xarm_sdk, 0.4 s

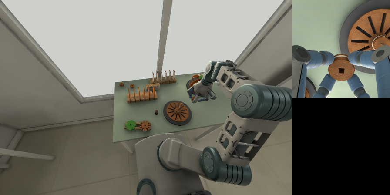R 365 -281 150, 0 -1 -100, 68 74 0, 38, tips 0 -29 156, 30 0 157, 0 28 157, -27 0 157. Base. Camera 13 149 724, 59 -11 -80, -18 -98 0
arm.set_servo_cartesian([364.5, -280.6, 149.6, -179.8, 0.5, 137.5])
arm.set_gripper_position(204)
arm.move_thumb(0.0, -29.2, 156.4)
arm.move_index(29.6, 0.0, 157.0)
arm.move_middle(0.0, 28.2, 157.1)
arm.move_ring(-27.3, 0.0, 157.2)
base.move(0.0, 0.0, 0.0)

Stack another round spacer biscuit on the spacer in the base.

arm.set_servo_cartesian([351.3, -185.9, 172.9, -180.0, 0.0, 137.6])
arm.set_gripper_position(126)
arm.move_thumb(0.0, -21.4, 153.4)
arm.move_index(14.7, 0.0, 151.1)
arm.move_middle(0.0, 13.4, 150.3)
arm.move_ring(-11.6, 0.0, 150.4)
